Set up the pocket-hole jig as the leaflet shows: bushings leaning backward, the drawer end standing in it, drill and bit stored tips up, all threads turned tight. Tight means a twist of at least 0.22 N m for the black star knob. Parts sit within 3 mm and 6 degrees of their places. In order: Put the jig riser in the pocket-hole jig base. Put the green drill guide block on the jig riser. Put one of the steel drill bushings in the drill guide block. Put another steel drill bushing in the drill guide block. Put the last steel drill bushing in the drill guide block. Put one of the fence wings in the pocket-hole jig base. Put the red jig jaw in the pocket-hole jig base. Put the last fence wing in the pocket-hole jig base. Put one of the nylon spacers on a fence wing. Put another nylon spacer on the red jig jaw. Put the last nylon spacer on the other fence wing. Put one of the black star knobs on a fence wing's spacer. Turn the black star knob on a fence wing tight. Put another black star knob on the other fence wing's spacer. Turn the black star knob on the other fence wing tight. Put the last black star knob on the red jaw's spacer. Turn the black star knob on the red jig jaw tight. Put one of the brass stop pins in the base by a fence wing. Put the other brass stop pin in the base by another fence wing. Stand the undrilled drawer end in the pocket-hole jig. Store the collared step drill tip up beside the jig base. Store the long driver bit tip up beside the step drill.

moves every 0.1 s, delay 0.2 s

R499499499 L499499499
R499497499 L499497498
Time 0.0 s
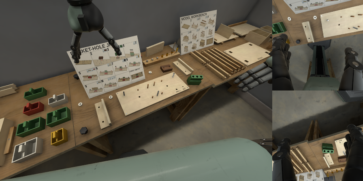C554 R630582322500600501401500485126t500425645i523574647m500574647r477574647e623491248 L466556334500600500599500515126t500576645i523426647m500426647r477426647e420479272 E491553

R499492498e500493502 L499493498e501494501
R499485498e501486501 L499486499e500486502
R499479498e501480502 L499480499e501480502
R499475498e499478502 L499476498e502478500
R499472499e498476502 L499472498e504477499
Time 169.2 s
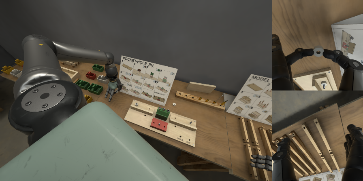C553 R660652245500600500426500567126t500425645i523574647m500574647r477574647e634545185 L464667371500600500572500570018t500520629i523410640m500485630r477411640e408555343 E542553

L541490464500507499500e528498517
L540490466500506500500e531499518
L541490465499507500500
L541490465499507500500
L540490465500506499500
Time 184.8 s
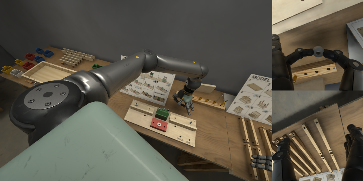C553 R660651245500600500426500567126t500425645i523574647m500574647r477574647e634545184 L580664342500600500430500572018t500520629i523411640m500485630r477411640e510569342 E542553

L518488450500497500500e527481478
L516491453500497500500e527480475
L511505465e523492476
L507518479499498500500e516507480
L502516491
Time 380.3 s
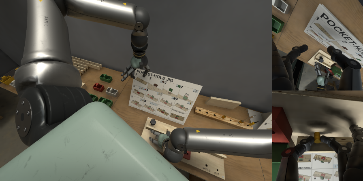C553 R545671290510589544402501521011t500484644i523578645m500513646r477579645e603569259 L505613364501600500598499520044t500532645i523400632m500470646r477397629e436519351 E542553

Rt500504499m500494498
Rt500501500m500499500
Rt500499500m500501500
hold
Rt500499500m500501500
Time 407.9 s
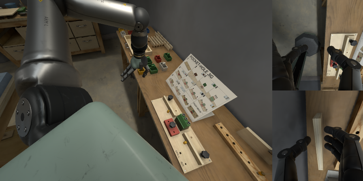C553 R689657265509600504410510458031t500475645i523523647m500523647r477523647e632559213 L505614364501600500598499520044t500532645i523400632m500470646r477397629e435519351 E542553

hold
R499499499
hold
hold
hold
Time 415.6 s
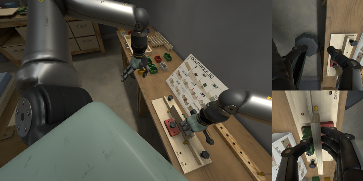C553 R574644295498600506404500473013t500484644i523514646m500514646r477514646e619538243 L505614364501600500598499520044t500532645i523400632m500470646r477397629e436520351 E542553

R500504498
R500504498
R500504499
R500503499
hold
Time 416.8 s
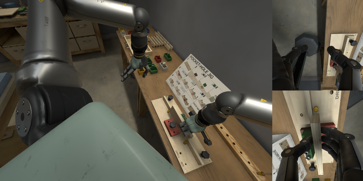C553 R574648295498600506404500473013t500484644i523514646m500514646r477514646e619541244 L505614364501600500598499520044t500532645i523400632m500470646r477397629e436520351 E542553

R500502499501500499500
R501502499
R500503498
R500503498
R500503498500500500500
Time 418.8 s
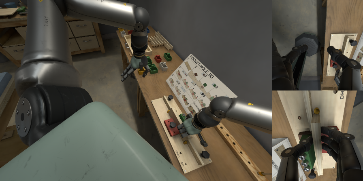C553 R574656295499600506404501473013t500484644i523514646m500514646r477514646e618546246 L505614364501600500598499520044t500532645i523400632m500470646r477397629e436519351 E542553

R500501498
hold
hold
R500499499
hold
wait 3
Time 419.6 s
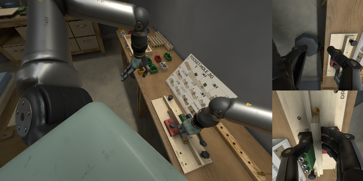C553 R574657295499600506404501473012t500484644i523514646m500514646r477514646e618546246 L505614364501600500598499520044t500532645i523400632m500470646r477397629e436519351 E542553

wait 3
R500500498500500500500t500515494i500491497m500490496r500490496
Rt500505498i500497499m500497499r500497499
R500501498t500499500i500501500m500501500r500501500
hold
Rt500499500i500501500m500501500r500501500
Ri500501500m500501500r500501500
Rt500497500i500503500m500504500r500503500
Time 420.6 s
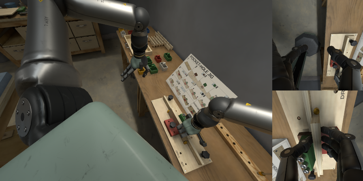C553 R574657295499600505404501473016t500482644i523516647m500516647r477516646e618547246 L505614364501600500598499520044t500532645i523400632m500470646r477397629e436519351 E542553

Rt500496500i500504500r500504500
hold
Rt500498500i500503500m500502500
Rm500502500r500502500
hold
Rt500499500
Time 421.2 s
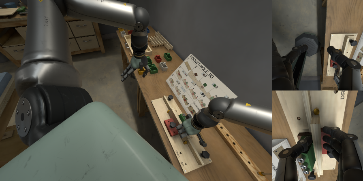C553 R574658295499600506404501473025t500478645i523520647m500520647r477520647e618547246 L505614364501600500598499520044t500532645i523400632m500470646r477397629e436519351 E542553

hold
R500497499
R500489499
R500481498
R500478498
R500480498
R501488499
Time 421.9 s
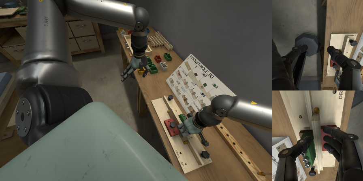C553 R574652295499600506404501473026t500477645i523521647m500521647r477521647e618544245 L505614364501600500598499520044t500532645i523400632m500470646r477397629e436519351 E542553

R500495499
hold
hold
Rt500499501i500501500m500501500r500501500
Rt500491504i500515503m500509503r500515504
Rt500473506i500538504m500527505r500538504
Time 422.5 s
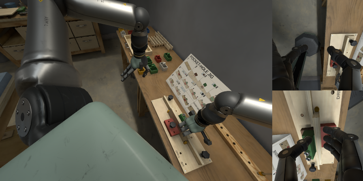C553 R574648295499600506404501473026t500477645i523521647m500521647r477521647e619541244 L505614364501600500598499520044t500532645i523400632m500470646r477397629e436519351 E542553

Rt500459503i500564493m500539502r500564493
Rt500454497i500566482m500542497r500566481
Rt500467495i500547480m500531495
hold
Rt500491497i500508493r500510492
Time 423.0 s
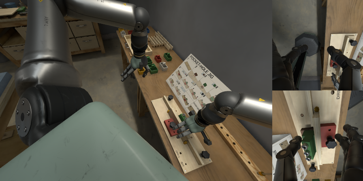C553 R574648295499600506404501473094t500444650i523577645m500556651r477577645e619541244 L505614364501600500598499520044t500532645i523400632m500470646r477397629e436519351 E542553

Ri500505496
R501498498t500499499m500498500
R506492495t500504499m500494500
R511488492t500508500m500491500
R516491489t500510499m500490499
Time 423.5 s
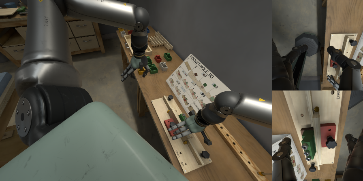C553 R574648295499600506404501473126t500426646i523600632m500573647r477602630e619541244 L505614364501600500598499520044t500532645i523400632m500470646r477397629e436519351 E542553

R521494487t500510499m500490499
R522496486t500509500m500490500e510494481
R522496486t500507500m500489500
R522496486t500506500m500489500
R522497486499500500500t500506500m500488500
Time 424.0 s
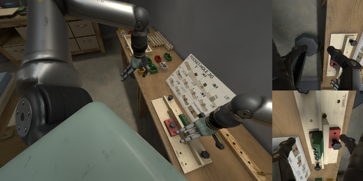C553 R583644290499600506404501473102t500438645i523601631m500558646r477602630e624537235 L505614364501600500598499520044t500532645i523400632m500470646r477397629e436519351 E542553

R521497486t500507499m500488500
R521496487t500508499m500488500
R522496487t500509499m500488500
R523496486t500509500m500488500
R522497486t500509500m500488500e504496483
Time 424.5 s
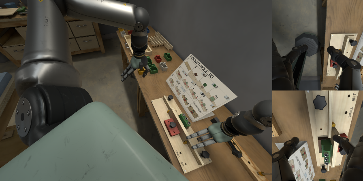C553 R595642283499600505404500473077t500447645i523601631m500541647r477602630e629536223 L505614364501600500598499520044t500532645i523400632m500470646r477397629e436519351 E542553

R521497486499500499500t500509500m500488500
R522496487t500509500m500488500
R521496487t500510500m500495500
R522496486t500511500m500495500
R521497486t500512500
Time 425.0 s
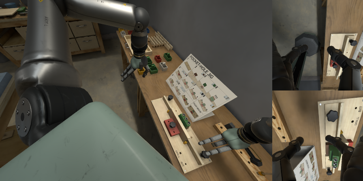C553 R607641276500600504404501473049t500459645i523601631m500525647r477602630e631534213 L505614364501600500598499520044t500532645i523400632m500470646r477397629e436520351 E542553

R522497486499500500500t500512500
R522496487t500512500
R522496487t500506499i500501499m500490497r500499501
R521496487t500501500m500499500r500500499e500497487
R521496486t500502500i500502498m500501500
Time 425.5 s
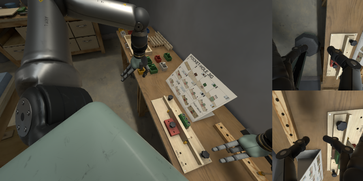C553 R620639269499600503404500472029t500473645i523601631m500520647r477602630e633534202 L505614364501600500598499520044t500532645i523400632m500470646r477397629e436520351 E542553

R521496487t500502500r500501499
R521497487499500500500
R522496487t500502500i500503497
R522496486
R522496486
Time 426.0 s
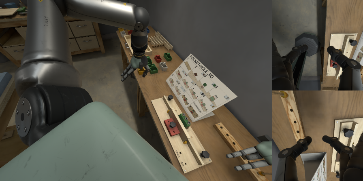C553 R631637262499600503404500472024t500477645i523601631m500519646r477603629e633533194 L505613364501600500598499520044t500532645i523400632m500470646r477397629e436519351 E542553

R521496487499499499500e501507490
R521496487
R521497487
R521496487
R521496487
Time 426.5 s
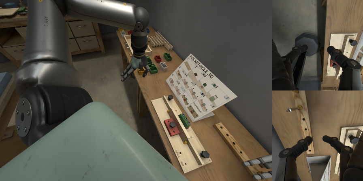C553 R644635255500600502404500471023t500479645i523601631m500519646r477603629e633535187 L505613364501600500598499520044t500532645i523400632m500470646r477397629e436519351 E542553

R521496487
R521497487
R520498487499500500500
R517503489
R512508492
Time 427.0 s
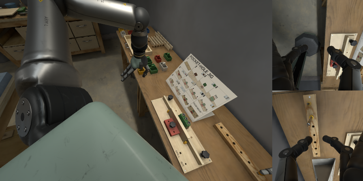C553 R656634248500600502404500472023t500479645i523601631m500519646r477603629e633536182 L505613364501600500598499520044t500532645i523400632m500470646r477397629e436519351 E542553

R505506496
hold
R499498500500500499500
hold
R499502499
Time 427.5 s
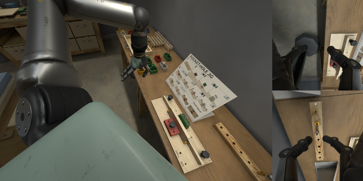C553 R661636245499600501404500472023t500479645i523601631m500519646r477603629e633537182 L505613364500600500598499520044t500532645i523400632m500470646r477397629e435519351 E542553

R500512499
R501523499
R500529500
R499530500
R498530499
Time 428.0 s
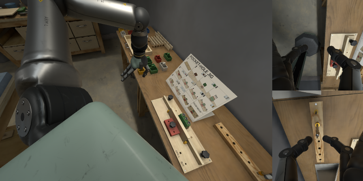C553 R662641245500600500404500472023t500479645i523601631m500519646r477603629e633539183 L505613364501600500598499520044t500532645i523400632m500470646r477397629e436519351 E542553

R499525499
R499513499
hold
hold
hold
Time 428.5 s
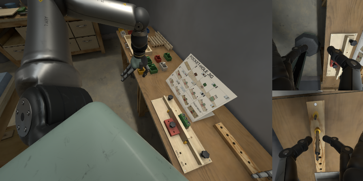C553 R662655245500600500404500472023t500479645i523601631m500519646r477603629e634545187 L505613364501600500598499520044t500532645i523400632m500470646r477397629e435519351 E542553

R499499500
hold
R498499500
R498499500
hold
hold
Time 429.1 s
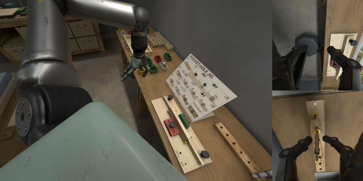C553 R661655245500600500404500472023t500479645i523601631m500519646r477603629e634545186 L505613364501600500598499520044t500532645i523400632m500470646r477397629e435519351 E542553

Rt500501500i500502498m500499500
Rt500504500m500496500
hold
Rt500504500m500496500
Rt500504500m500496500
Rt500504500m500496500
Rt500504500m500496500
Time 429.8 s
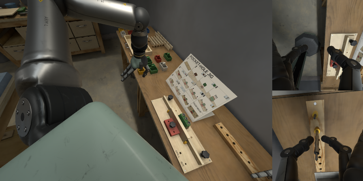C553 R661655245500600501404500472016t500482645i523600632m500515646r477603629e634545187 L505613364501600500598499520044t500532645i523400632m500470646r477397629e435519351 E542553

Rt500504500m500496500
Rt500504500m500496500
Rt500504500m500496500
Rt500502499m500496498r500499501
Rt500504498i500500499m500491496r500496504
Rt500508496i500497503m500486493r500494505
Ri500494505r500494505
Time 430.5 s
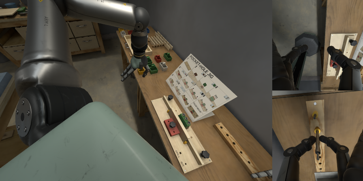C553 R661655245500600501404500472006t500487645i523600632m500511647r477603629e634545187 L505613364501600500598499520044t500532645i523400632m500470646r477397629e436519351 E542553

Rt500509496i500494505m500487494r500494505
Ri500494504m500487494r500494505
Rt500509496i500495503m500486494r500494505
Ri500496502r500494504
Rt500510496i500494503r500496503
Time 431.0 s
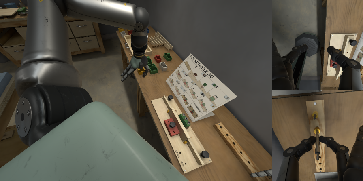C553 R661655245500600500404500472004t500488644i523592638m500509646r477595635e634545187 L505613364500600500598499520044t500532645i523400632m500470646r477397629e435519351 E542553

Ri500493504m500485493r500497502
Ri500493504r500497502
Ri500493503m500484493r500499501
R499498499t500510496r500499500
Ri500496502
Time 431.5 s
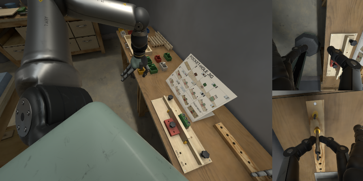C553 R661655245500600501404500472004t500488644i523584642m500509646r477589640e634545187 L505613364501600500598499520044t500532645i523400632m500470646r477397629e435519351 E542553

hold
Rt500511495m500483492r500503498
hold
R499495499
R499488499
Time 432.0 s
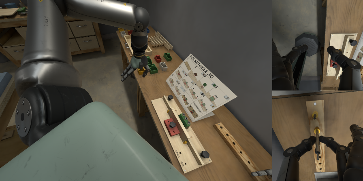C553 R661655245500600501404500472004t500488644i523578645m500509646r477584643e634545186 L505613364501600500598499520044t500532645i523400632m500470646r477397629e435519351 E542553

R499482499
R499478499
R491473501
R477468505
R464472508
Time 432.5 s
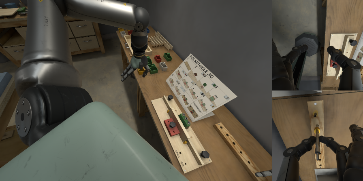C553 R661648245500600501404500472003t500488644i523578645m500509646r477586642e634543184 L505613364500600500598499520044t500532645i523400632m500470646r477397629e435519351 E542553

R453484510
R446491512
R446494512
R447494512e501494516
R446494512e501493521
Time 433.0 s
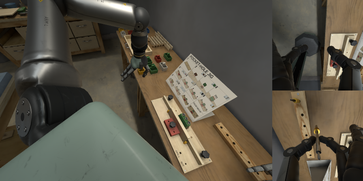C553 R641637250501600501404501472003t500488644i523578645m500509646r477586642e633539182 L505613364501600500598499520044t500532645i523400632m500470646r477397629e436519351 E542553

R445493512e501494525
R446493512e501494528
R447493512e499493534
R447494512
R446494511
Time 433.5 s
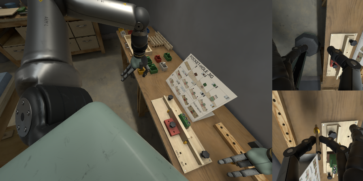C553 R612634257501600501404501472003t500488644i523578645m500509646r477586642e634536193 L505613364501600500598499520044t500532645i523400632m500470646r477397629e436519351 E542553

R447494511
R446496512
R447499512e485497552
R454511510e484505549
R463527507e485520543
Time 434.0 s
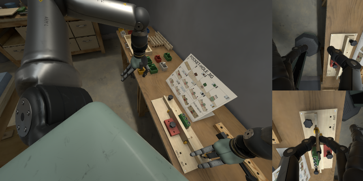C553 R583632265501600500404501472003t500488644i523578645m500509646r477586642e630533217 L505613364500600500598499520044t500532645i523400632m500470646r477397629e436519351 E542553

R477538504e489529531
R492538500e496530514
R499527498501500501500e500522503
R501510498e501509499
R500501498e501501499
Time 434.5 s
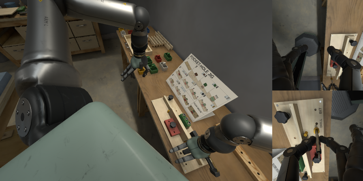C553 R567646268501600500404501472003t500488644i523578645m500509646r477586642e624543237 L505613364501600500598499520044t500532645i523400632m500470646r477397629e436519350 E542553

hold
hold
R501500500500500501500
R502501500
R501502500499500502500
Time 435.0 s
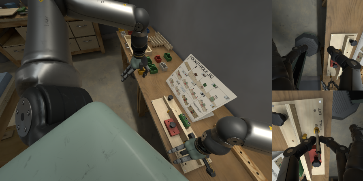C553 R566650268500600500404500472003t500488644i523578645m500509646r477586642e624546237 L505614364501600500598499520044t500532645i523400632m500470646r477397629e436520351 E542553

R501502500499500503500
R501502500499500503500
R501503500499500502500
R500503500
R500504499
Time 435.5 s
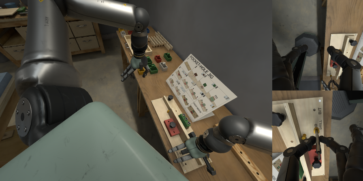C553 R567651269496600499404496472003t500488644i523578645m500509646r477586642e625547235 L505614364501600500598499520044t500532645i523400632m500470646r477397629e436520351 E542553

R500504499
R500504499
R500504498
R500504498
R500504499
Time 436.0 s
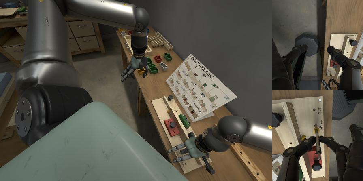C553 R567654270495600498404495472003t500488644i523578645m500509646r477586642e625549235 L505614364501600500598499520044t500532645i523400632m500470646r477397629e436520351 E542553

R500504499
R500504498
R500504498
R500503499
R500499498
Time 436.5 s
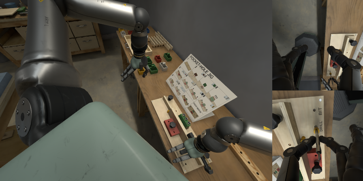C553 R567657269495600498404495472003t500488644i523578645m500509646r477586642e625551235 L505614364501600500598499520044t500532645i523400632m500470646r477397629e436520351 E542553

hold
hold
hold
R500499499
hold
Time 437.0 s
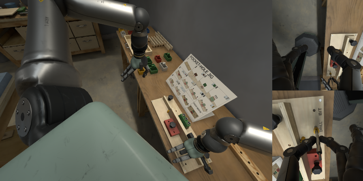C553 R567657269495600498404495472003t500489644i523578645m500509646r477587642e625551235 L505614364501600500598499520044t500532645i523400632m500470646r477397629e436520351 E542553

E498500
E483500
E455500
E420500
E390500
E371500
E367500
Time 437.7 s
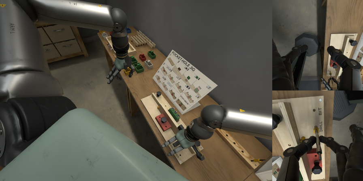C553 R557657283496600497413495452003t500489644i523578645m500509646r477587642e621551262 L476614362501600500591499541044t500532645i523400632m500470646r477397629e412520334 E529553

E377500
E402500
E438500
hold
hold
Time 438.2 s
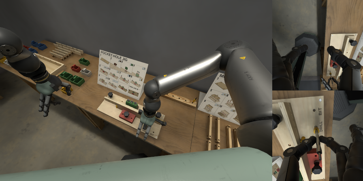C553 R513657306498600495462495408003t500489644i523578645m500509646r477587642e576551330 L400614318500600501546499589044t500532645i523400632m500470646r477397629e367520255 E491553

hold
Rm500482491
hold
hold
R501500499t500509497m500484493r500502499
Rt500504499m500493498r500501500
Rt500499500m500501500
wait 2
Rt500499500m500500499
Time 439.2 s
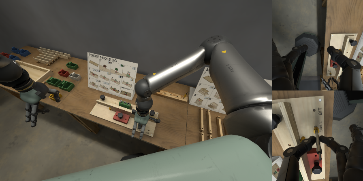C553 R510657307498600495466495406006t500487644i523578645m500511647r477587642e572551333 L397614313500600501542499591044t500532645i523400632m500470646r477397629e366520250 E488553

Rt500498500m500502500r500501500
Rt500493500i500506497m500507500r500504497
Rt500490500i500514492m500509500r500510493
Rt500492500i500519488r500512491
Rt500496500i500517488r500510493
Ri500512491r500505496
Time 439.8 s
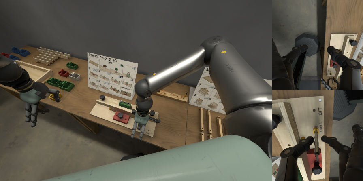C553 R510657307498600495466495406019t500481644i523586641m500517646r477592638e572551333 L397614313500600501542499591044t500532645i523400632m500470646r477397629e366520250 E488553

Ri500507494r500507494
Ri500504497r500505496
Ri500503498
R501499499r500502498
R501498499
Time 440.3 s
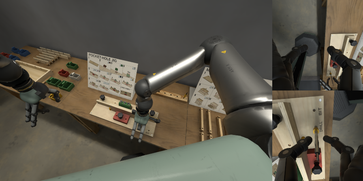C553 R510657307498600495466495406025t500478644i523601630m500520646r477601630e572551333 L397614313500600501542499591044t500532645i523400632m500470646r477397629e366520250 E488553

R501486499
R501471500
R504459501
R508454503
R522468512
